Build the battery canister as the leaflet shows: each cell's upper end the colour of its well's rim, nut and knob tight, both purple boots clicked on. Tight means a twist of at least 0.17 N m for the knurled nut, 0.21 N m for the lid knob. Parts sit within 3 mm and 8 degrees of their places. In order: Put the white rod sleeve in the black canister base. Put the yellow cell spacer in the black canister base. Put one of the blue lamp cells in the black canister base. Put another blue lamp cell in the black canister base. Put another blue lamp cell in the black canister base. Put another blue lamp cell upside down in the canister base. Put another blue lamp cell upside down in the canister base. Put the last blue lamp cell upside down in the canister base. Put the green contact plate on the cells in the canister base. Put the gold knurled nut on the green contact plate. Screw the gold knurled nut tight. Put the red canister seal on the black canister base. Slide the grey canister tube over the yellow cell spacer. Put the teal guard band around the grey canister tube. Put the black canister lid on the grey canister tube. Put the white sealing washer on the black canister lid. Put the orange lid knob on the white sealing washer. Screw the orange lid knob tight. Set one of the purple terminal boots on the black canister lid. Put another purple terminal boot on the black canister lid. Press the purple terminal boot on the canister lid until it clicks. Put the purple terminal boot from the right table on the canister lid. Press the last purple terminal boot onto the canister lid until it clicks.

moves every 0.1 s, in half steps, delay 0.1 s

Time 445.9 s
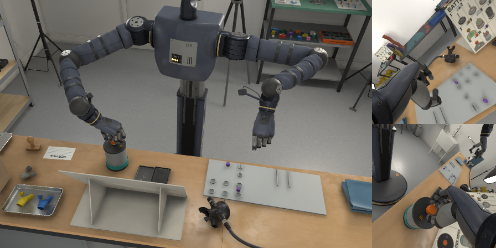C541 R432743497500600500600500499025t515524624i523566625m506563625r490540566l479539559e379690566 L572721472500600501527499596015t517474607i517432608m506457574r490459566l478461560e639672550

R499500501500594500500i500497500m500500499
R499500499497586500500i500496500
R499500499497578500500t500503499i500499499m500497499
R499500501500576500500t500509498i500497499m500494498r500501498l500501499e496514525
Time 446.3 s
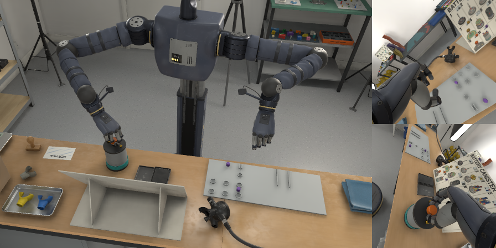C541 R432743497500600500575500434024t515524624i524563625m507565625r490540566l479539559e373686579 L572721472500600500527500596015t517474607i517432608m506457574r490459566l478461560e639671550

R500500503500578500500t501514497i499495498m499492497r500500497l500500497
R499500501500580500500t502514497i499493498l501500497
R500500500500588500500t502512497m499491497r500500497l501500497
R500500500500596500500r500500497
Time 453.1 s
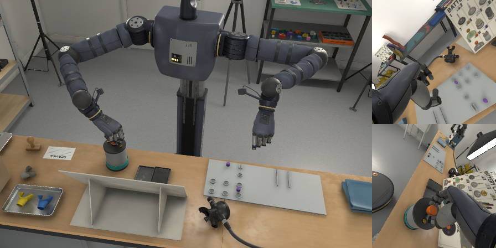C541 R432743497500600500592500461024t515524624i524563625m507563627r490540566l478539559e375689574 L572720473500600500527500596015t517474607i517432608m506457574r490459566l478461560e639672550

R499500501499580499500m499491496l501501497
R499500501500578500500t501514497i499493498m499490496r500500497
R500500500500578500500r500500497l501500498e501518510
R500500500499580501500l500500498
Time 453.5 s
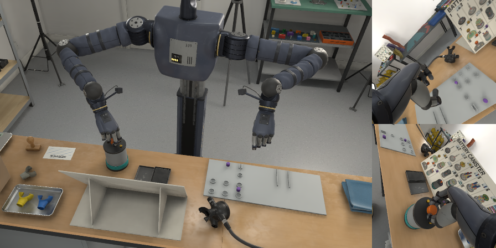C541 R432743497500600501551500414021t515527624i524563625m506563626r490540563l479540556e372687582 L572721472500600500527499596015t517474607i517432608m506457574r490459566l478461560e639672550

R499500501499588501500r500500497l500500498
R499500501500596500500
R500500500500602500500r500501497l500501498e535540437
R501500501501600501500t501510497i499494498m500492497r500500498
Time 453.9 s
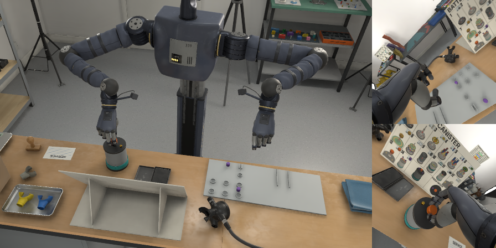C541 R432743497501600500487500401021t515527624i524563625m506563626r490540560l479540554e375694578 L572721472500600500527499596015t517474607i517432608m506457574r490459566l478461560e639672550

R501500501501568501500t500504499i500498499m500497499r499500500l501500500
R501500501501530501500t500499500i500501500m500501500r500499502l500499501
Rt501498500i500503500m500502500
R501500504501502501500t501497500i500504500m500503500
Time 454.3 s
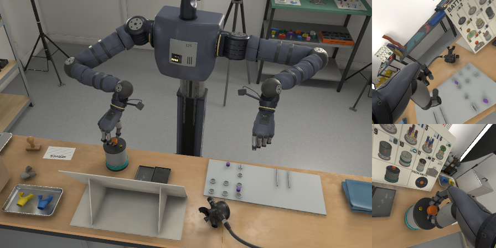C541 R432743497501600499440500420022t514526624i524563625m506564626r490540559l479540553e382701567 L572721472500600501527499596015t517474607i517432608m506457574r490459566l478461560e639671550

R500500503t501496500i500504500m500503500
Rt500497500i500506500m500507499r500500502l500500502
Rt500499500m500505499r500501504l501500504
Rm500503499
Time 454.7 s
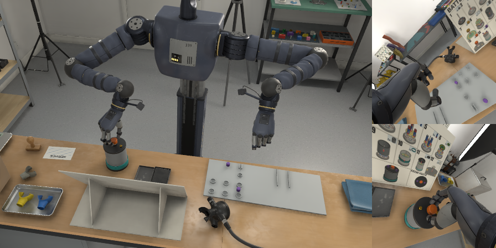C541 R432743497500600500440500420031t515522624i524568625m506569626r490540560l478540554e382701567 L572721472500600500527500596015t517474607i517432608m506457574r490459566l478461560e639671550

R500500500500496500500r500501503l500500503
R500500500500458500500r500500502l500500502
R500500500500416500500e457460563
R497498503500396500500r500500501
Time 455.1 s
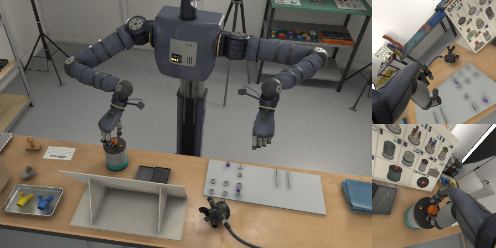C541 R432743497500600500451500413034t515522624i524571625m506572625r490541565l479539558e380699570 L572721472500600501527499596015t517474607i517432608m506457574r490459566l478461560e639671550

R498498504500392500500l500500501e463446560
R500500503500404497500
R499498499500416497500
R500498497499422499500
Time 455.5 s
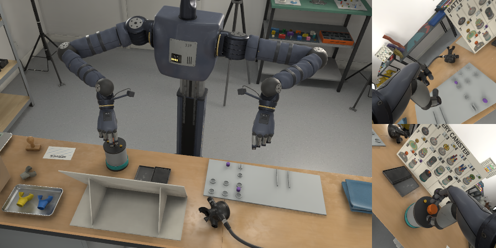C541 R432743498500600501525501403034t515522624i524571625m506572625r490541566l479539560e373689581 L572720473500600500527500596015t517474607i517432608m506457574r490459566l478461560e639672550

R499498499499424499500
R499498499499424499500
R500498500499420499500
R500498500499410499500
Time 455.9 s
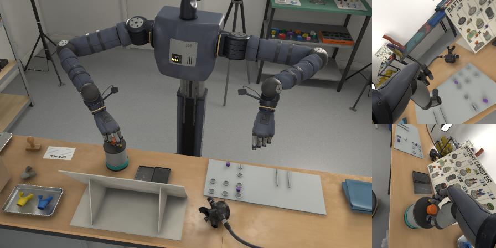C541 R432743497499600500575501434034t515522624i524571625m506572625r490541566l479539560e373687580 L572721472500600500527500596015t517474607i517432608m506457574r490459566l478461560e639672550

R501500499500402500500t500505500i500496500m500495500e528510435
R501500499500398500500
R501500499500406500500i500496500
R500500500500446500500t500501500i500496500m500495500
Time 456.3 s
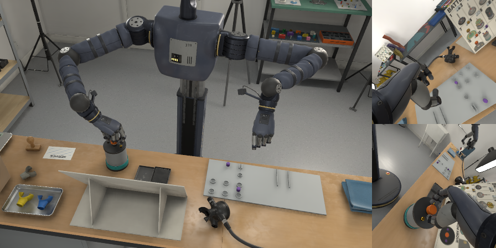C541 R432743497500600499600500500028t515525624i524568625m506568625r490541566l479539560e378690567 L572720472500600500527500596015t517474607i517432608m506457574r490459566l478461560e639671550

R500500500501498501500t500499500i500496500
R500500503501550501500i500496500m500495500e477490537
R498500504500588500500i500496500m500495500
R497498503500598500500i500501500m500495500
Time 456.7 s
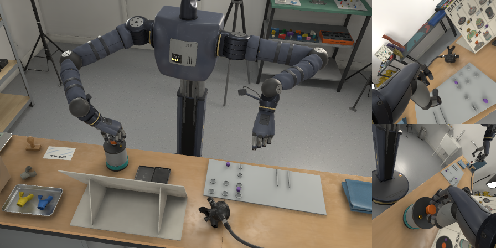C541 R432743497500600500600500506024t515524624i524564625m506563625r490541566l479539560e379690565 L572721472500600501527499596015t517474607i517432608m506457574r490459566l478461560e639672550

R499500501500596500500t501506499i499499500m500498499
R499502499500590500500t501511498i499496499m500495497r500500498l500500498
R497500500499582499500t501515496i499493498m499493496r500500497l501500497
R499500501499578499500e494512532
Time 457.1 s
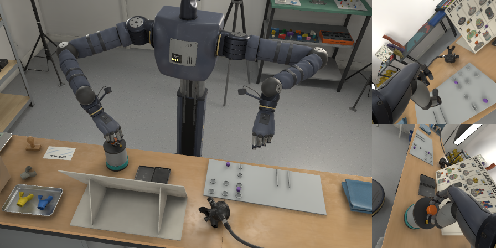C541 R432743497500600501579501439022t515526624i523563625m507563626r490541565l478539559e373687578 L572720472500600500527500596015t517474607i517432608m506457574r490459566l478461560e639672550

R501500501500580500500t501514497i499493498m499492497r500500497l501501497
R500500500500582500500m500491497r500500497
R500500500500586500500l500500498
R500500500500594500500r500500497l500500498
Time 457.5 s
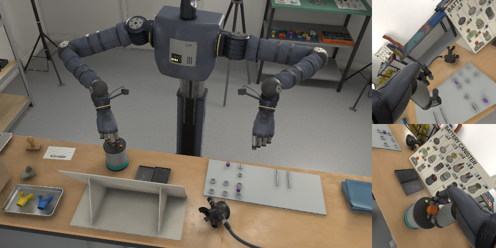C541 R432743497501600500530500405020t514528624i524563625m506563626r490541561l479540556e373690582 L572721472500600500527500596015t517474607i517432608m506457574r490459566l478461560e639672550

R500500500499600501500
R501500501501604501500r500501497l500501498
R501500501501582501500t501507498i499496499m500496498r500500499l500500499
R501500501501544501500t499500500i500499500m500499500r500500501l500500501
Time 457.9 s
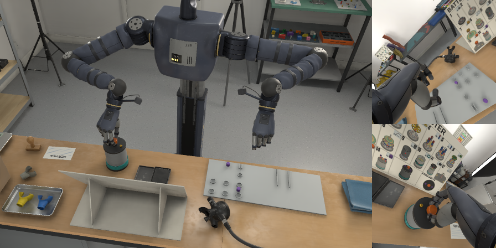C541 R432743497501600499457500410020t514528624i524563625m506563626r491541558l479540553e379699572 L572721472500600500527500596015t517474607i517432608m506457574r490459566l478461560e639672550

R501500501501492501500t500499500i500502500m500502500
R501500501501436501500t501497500i500503500m500503500e466466543
R500500503501402501500t501497500i500504500m500504500r500500501
R498500504500392500500t500495500i500507500m500507499r500500502l500500501
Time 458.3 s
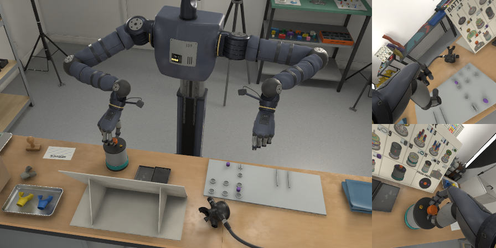C541 R432743497500600500460500408025t514525624i524564625m506566626r491541559l479540554e379698572 L572721472500600500527500596015t517474607i517432608m506457574r490459566l478461560e639671550

R499500501500398497500t500497500m500505499r500500503l501499503e472450547
R500500500500410497500t501499500r499500504l500499504
R500498497499420499500l500499504
R500498497499424499500l500500502
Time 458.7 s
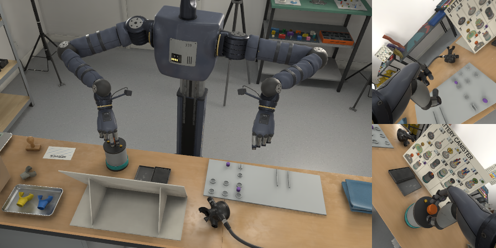C541 R432743498500600501534501406035t514522624i524571625m507572625r490540563l479539557e373689582 L572721472500600500527500596015t517474607i517432608m506457574r490459566l478461560e639672550

R499500499499424499500r500500502l500500501
R500498500499422499500
R500498500500414500500
R500500500500406500500t500502500i500498500m500499500r500500501
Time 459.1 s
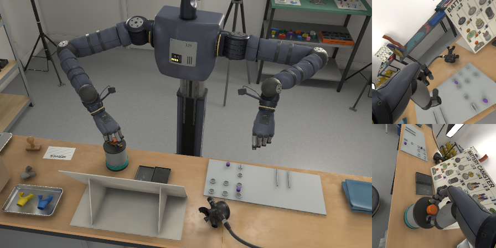C541 R432743497500600500581500441034t515522624i524571625m507572625r490540565l478539559e373688579 L572720472500600500527500596015t517474607i517432608m506457574r490459566l478461560e639672550

R501500499501400499500t500505500i500495500m500495500
R501500499500396500500e541508417
R501500499500428500500t500504500i500495500m500495500
R500500500501476501500t500499500i500495500m500495500
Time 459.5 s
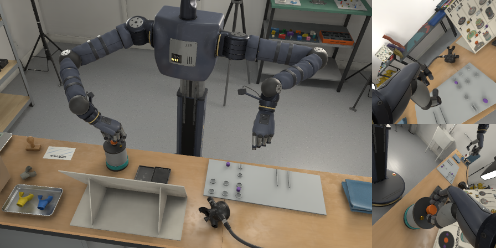C541 R432743497501600499599499512027t515525624i524567625m507568625r490540566l478539559e380691564 L572721472500600500527500596015t517474607i517432608m506457574r490459566l478461560e639672550

R500500503501530501500i500495500m500495500
R498500504501576501500i500495500m500495500
R497500503500596500500i500500499m500495500e462486574
R497500500497598500500t500503499i500498499m500499499
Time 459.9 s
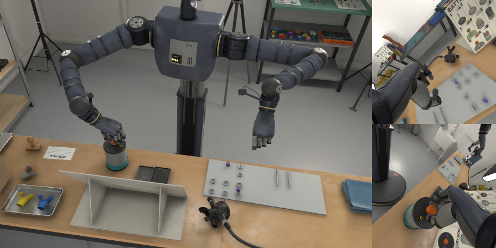C541 R432743497500600501600500495024t515524625i524563626m507563625r490540566l478539559e378691567 L572721472500600500527500596015t517474607i517432608m506457574r490459566l478461560e639672550

R499500499499592501500t500509498i499496499m499496498r500500499l501500499
R499500499500584500500t501514497i499493499m499493497r500500497l501500497
R497500500499578499500t501514497i499493498m499492497
R499500501499576499500i499493498m500492497r500500497e499518523
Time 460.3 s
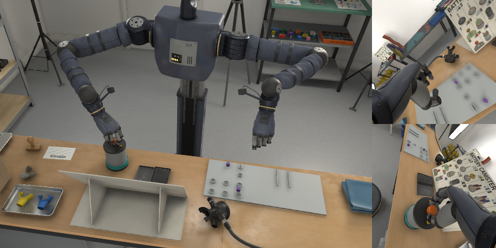C541 R432743497500600501574501432021t515526624i524562625m506564626r490540565l479539558e373687580 L572721472500600500527499596015t517474607i517432608m506457574r490459566l478461560e639671550

R499502501500578500500t501513497i498492498r500500497l501501498
R497502500500582500500l501501498
R497500500500590500500m499491497r500500497l500500498
R499500501501598501500r500500497l500500498
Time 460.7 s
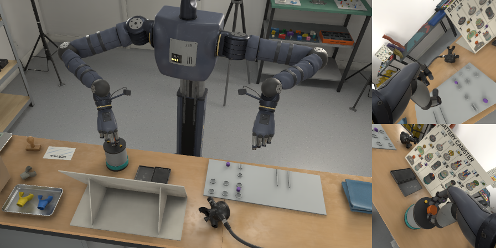C541 R432743497501600500523500403020t515527624i524562626m507564626r490540561l479540555e373691582 L572721472500600500527499596015t517474607i517432608m506457574r490459566l478461560e639671550

R499502501501602501500
R499502501500598500500t501509498i499494498m500493498
R500500503501566501500t500503499i500498499m500498499r500500501
R500500503501528501500t500499500i500501500m500501500l500500501
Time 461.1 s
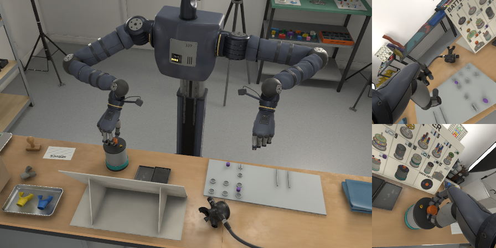C541 R432743497501600499450500413020t515527624i524562626m506563626r490540559l479540553e380701571 L572721472500600500527499596015t517474607i517432608m506457574r490459566l478461560e639671550

R500500503501508501500t500498500i500502500m500502500
Rt500497500i500504500m500503500
Rt500496500i500504500m500504500
Rt500496500i499509499m500506499r500500502l501499502
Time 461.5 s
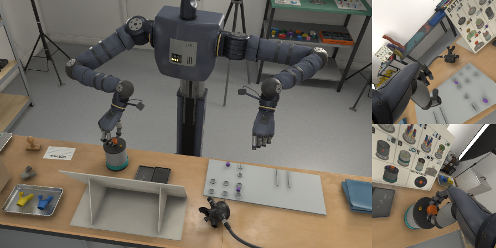C541 R432743497500600499439500421025t515525624i524565626m506566626r490540560l478540554e383703567 L572721472500600500527500596015t517474607i517432608m506457574r490459566l478461560e639671550

Rt500499500i499506499l501498503
Rm500502499r500500502
R500500500500492500500i501500500r500500502l500500502
R500500500500454500500i500499500r500500502l500500502
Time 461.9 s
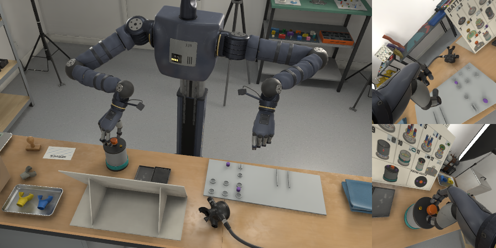C541 R432743497500600500440500420034t515522624i523572625m506572625r490540562l479538556e383703567 L572721472500600500527500596015t517474607i517432608m506457574r490459566l478461560e639671550

R500502500500414500500r500500502
R500500503500396500500r500500502l500500502e455450570
R500498503501394499500r500500502e461442556
R499498501499404499500
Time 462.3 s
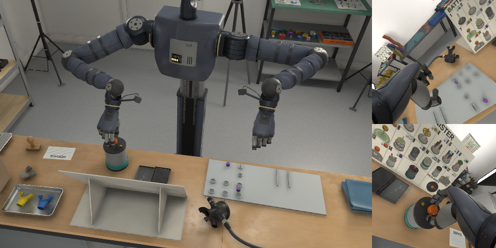C541 R432744497499600501490501401033t515523624i523571625m506571625r490540564l479538558e376696578 L572721472500600500527500596015t517474607i517432608m506457574r490459566l478461560e639671550

R499498499497416497500
R500498497499422499500
R499498499499424499500
R499498499500424497500
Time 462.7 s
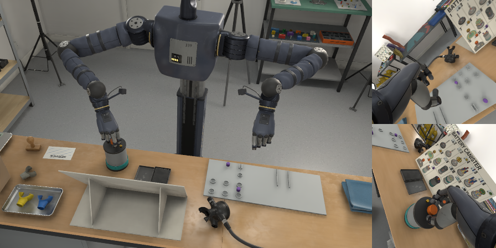C541 R432743497499600500554501416033t515523624i523571625m506571625r490540566l479539559e373689582 L572721472500600500527500596015t517474607i517432608m506457574r490459566l478461560e639671550

R499498499499418499500
R500500500500410500500
R501500499500404500500t500504500i500497500m500496500e528510435
R501500499500396500500
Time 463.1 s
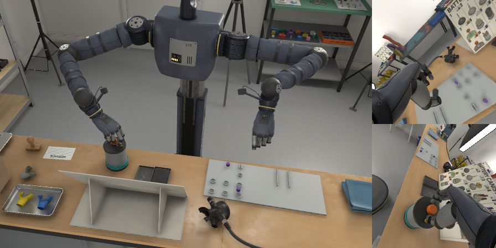C541 R432743497500600500593500464033t515523624i523571625m506571625r490540566l479539559e375690574 L572720472500600500527500596015t517474607i517432608m506457574r490459566l478461560e639671550

R501500499500408500500t500504500i500497500m500496500
R501500501500452500500t500504500i500497500m500496500
R500498503501504501500t500499500i500497500m500496500
R500500503501556501500i500497500m500496500e475492541
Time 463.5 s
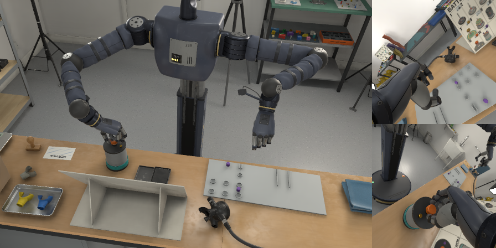C541 R432743497501600499597499523026t515525624i523568625m506567625r490540566l479539559e382692561 L572721472500600501527499596015t517474607i517432608m506457574r490459566l478461560e639671550

R500500503500588500500i500497500m500496500
R497500503500598500500i500497500m500496500
R499500501500596500500i500497500m501500500
R500500500500588500500t500502500i500501500m500499499
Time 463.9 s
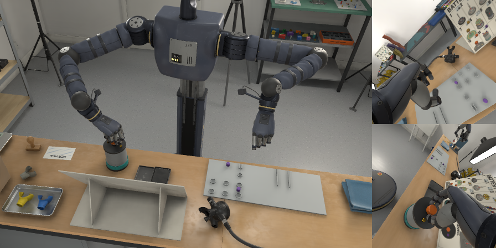C541 R432743497500600500595500468024t515524624i523564625m506563626r490540566l479539559e376690573 L572720472500600500527500596015t517474607i517432608m506457574r490459566l478461560e639671550

R499500499497582500500t500507499i500499500m500496498r500500499l500501499
R499502501497578500500t501512497i500496498m499493497r500500497l501501498e494502527
R500500503500578500500t502515496i499494498m500492497l501501497e502524517
R501500501500580500500t503513497r500500497
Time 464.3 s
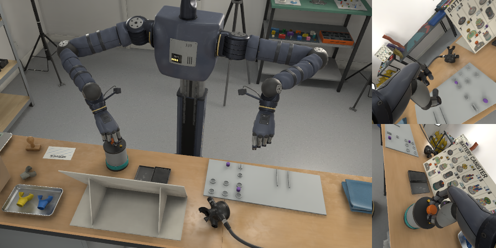C541 R432744497500600500557500418021t514527624i524564625m506563625r490540565l479539558e373689582 L572721472500600500527499596015t517474607i517432608m506457574r490459566l478461560e639671550

R503500500500588500500i499494499m500491497r500500497l500500498
R503498500500596500500r500500497l500500498
R503498500499600501500r500500497l500500498
R503500500500602503500m499492497
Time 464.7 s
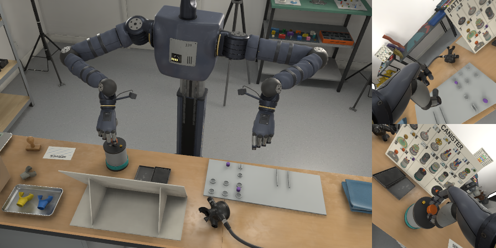C541 R432744497501600500493500400020t514528624i524563625m506563625r491540561l479540555e375696579 L572721472500600500527499596015t517474607i517432608m506457574r490459566l478461560e639671550

R503498500501580501500t501506499i499498499m500496499r500500499e540532434
R503498500501540501500t499500500i500501500m500501500r500500501l500500501
R503498500501484501500t500499500i500502500m501502500
R501500501501430501500t501498500i500503500m500503500
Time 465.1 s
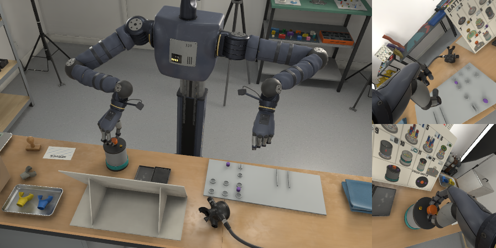C541 R432743497501600499441500419022t514527624i523563625m506564626r491540560l479540554e382703568 L572721472500600501527499596015t517474607i517432608m506457574r490459566l478461560e639672550

R500500503500400500500t501497500i500504500m500503500
R500500503500392500500t500495500i500506500m500506500r500500502l500500502e460448563
R499500501500400500500t500498500r500500503l500499502
R500498500499414499500r499501503l501499503e483462523
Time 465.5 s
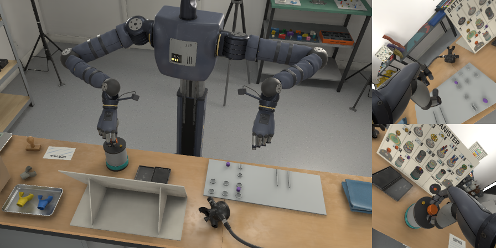C541 R432744498500600501503501400030t514523624i524568625m506568626r491540561l479540555e375695580 L572720473500600500527500596015t517474607i517432608m506457574r490459566l478461560e639672550

R501498499499420499500t501500500r499501503l500500502
R499498499499422499500r500500502l500500502
R497500500499424499500r500500502
R499500499499422499500
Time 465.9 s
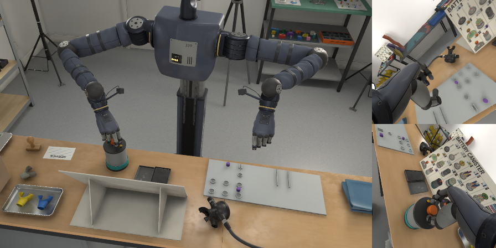C541 R432743497500600500561500421034t515522624i524571625m507572626r490540565l478539559e373689582 L572721472500600500527500596015t517474607i517432608m506457574r490459566l478461560e639672550

R500500497500414500500
R501500499500406500500t500502500i500499500m500497499
R503500500500398500500t500505500i500496500m500494499
R500498500500396500500
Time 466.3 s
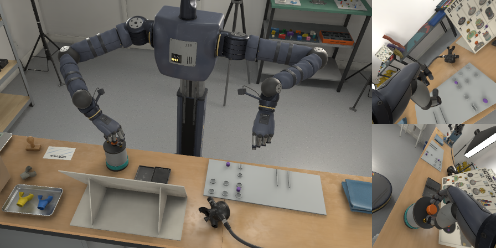C541 R432744497500600500597500474033t515522624i524571625m507571625r490540566l478539559e376691572 L572720472500600500527500596015t517474607i517432608m506457574r490459566l478461560e639672550

R500498500500432500500t500504500i500496500m500496500e530498444
R500500500501482501500t500499500i500496500m500496500
R500500503501536501500i500496500m500496500
R498500504501580501500i500496500m500496500
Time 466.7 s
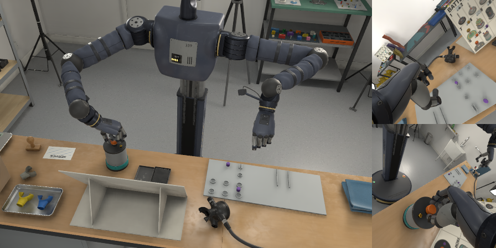C541 R432743497501600500597499523025t515525625i524566625m507565625r490540566l478539559e382692561 L572721472500600501527499596015t517474607i517432608m506457574r490459566l478461560e639671550

R498500504500600500500i500496500m500496500
R499500501500602500500t500503500i500499500m500499500e465480572
R499500499500594500500t500509498i499498499m499497498r500500499l501500499
R499500499497584500500t501514497i499496498m499494497r500500497l501500497
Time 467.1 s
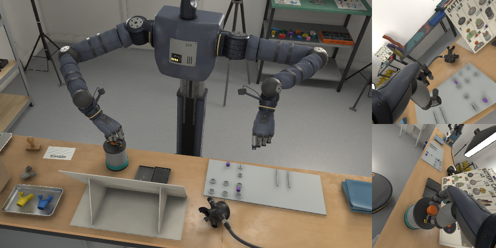C541 R432743498500600501590500457023t515524624i524562625m507563626r490540566l478539559e375690576 L572720473500600500527500596015t517474607i517432608m506457574r490459566l478461560e639672550

R497502500497580500500t501514497i499494498m499492497
R497500500500578500500r500500497
R500500500500578500500i499494498m500492497r500500497l501501498e504520504
R500500500500582500500i499493498m500491497l501501498
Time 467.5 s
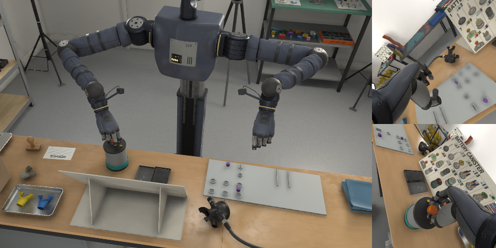C541 R432743497500600500548500412020t515528624i524563625m506564625r490540563l479539557e372688582 L572720472500600500527500596015t517474607i517432608m506457574r490459566l478461560e639672550

R499500499500590500500r500500497l500501498
R500500500500598500500
R499500501500602500500r500501497l500500498
R499500501500592500500t500508498i499496499m500494498r500500499e543536432
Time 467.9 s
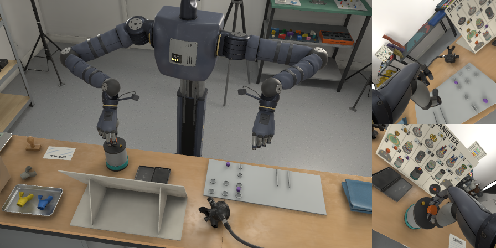C541 R432743497501600500482500402020t515528624i524562625m506564626r490540560l479540554e376696577 L572721472500600500527499596015t517474607i517432608m506457574r490459566l478461560e639671550

R501500501501558501500t500502500i500499500m500499500r500500501l501500500
R501500501501522501500t500499500i500501500m500501500l500500501
R500500503501506501500t501498500i500502500m500502500
Rt501497500i500504500m500503500l500500501
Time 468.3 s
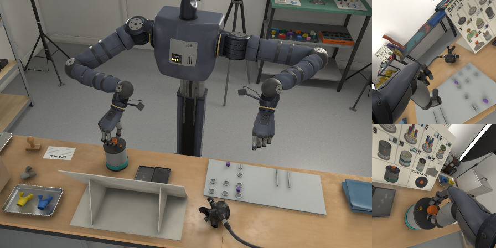C541 R432743497501600499440500420022t514526625i524563625m506565626r490540560l479540554e382702567 L572721472500600501527499596015t517474607i517432608m506457574r490459566l478461560e639671550

Rt500495500i500506500m500506500r500500501
Rt500497500i500506500m500505499r500500502l500500502
Rr500500504l500500503
Rr500500504
